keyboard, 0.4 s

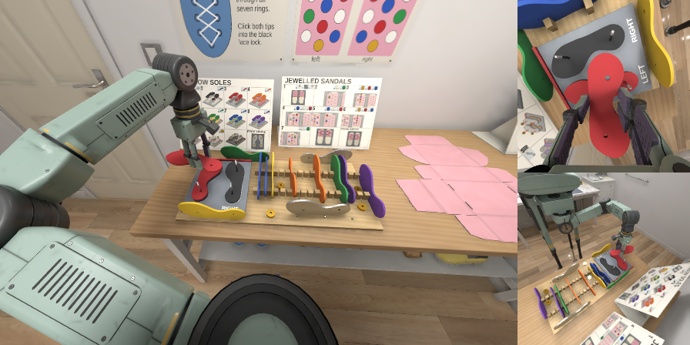R -183 358 424, -1 100 0, -42 0 -91, 46. Base. Head 3 45. Camera 497, 0 71 71, 100 0 0

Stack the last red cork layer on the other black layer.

> d46 s10 e31 x9
